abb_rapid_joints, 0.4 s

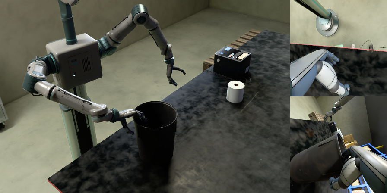R joints 109 26 54 75 13 -44 -105, 635 29 1019, 39 37 -84, -24 93 29, 61, tips 15 9 122, 21 86 123, 4 86 122, -12 86 119, -28 88 105. L joints 146 26 -62 117 -115 38 -81, 281 607 910, 55 57 -61, 22 61 76, 77, tips 15 -2 122, 21 -94 122, 4 -94 123, -13 -94 119, -28 -93 103. Torso joints 840. Camera 1650 -589 1990, -69 46 -56, 58 81 -5
T_ROB_R: MoveAbsJ [108.6,26.4,54.3,74.6,13.2,-43.8,-104.8], vmax, fine, tool0;
T_ROB_R: g_MoveTo 61.4;
T_ROB_R: Set_thumb [15.1,9.1,121.7];
T_ROB_R: Set_index [20.6,85.6,122.5];
T_ROB_R: Set_middle [3.7,85.6,122.4];
T_ROB_R: Set_ring [-12.4,86.2,119.4];
T_ROB_R: Set_little [-28.1,87.6,104.8];
T_ROB_L: MoveAbsJ [145.9,26.4,-61.6,116.8,-115.3,37.9,-81.3], vmax, fine, tool0;
T_ROB_L: g_MoveTo 76.9;
T_ROB_L: Set_thumb [14.9,-1.8,121.8];
T_ROB_L: Set_index [21.0,-93.7,121.6];
T_ROB_L: Set_middle [4.2,-93.7,122.5];
T_ROB_L: Set_ring [-12.7,-94.3,119.4];
T_ROB_L: Set_little [-27.9,-93.4,102.6];
Set_torso [839.6];

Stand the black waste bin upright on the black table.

T_ROB_R: MoveAbsJ [114.0,27.4,53.7,75.1,13.6,-47.4,-99.5], vmax, fine, tool0;
T_ROB_R: g_MoveTo 62.1;
T_ROB_R: Set_thumb [15.5,8.8,121.7];
T_ROB_R: Set_index [20.5,85.7,122.5];
T_ROB_R: Set_middle [4.1,86.7,122.1];
T_ROB_R: Set_ring [-12.3,86.3,119.4];
T_ROB_R: Set_little [-28.1,87.7,104.6];
T_ROB_L: MoveAbsJ [145.9,26.4,-61.6,116.9,-115.2,37.9,-81.4], vmax, fine, tool0;
T_ROB_L: g_MoveTo 77.2;
T_ROB_L: Set_thumb [14.9,-1.7,121.8];
T_ROB_L: Set_index [21.0,-94.0,121.8];
T_ROB_L: Set_middle [4.2,-93.6,122.6];
T_ROB_L: Set_ring [-12.8,-93.9,119.0];
T_ROB_L: Set_little [-27.9,-93.7,102.8];
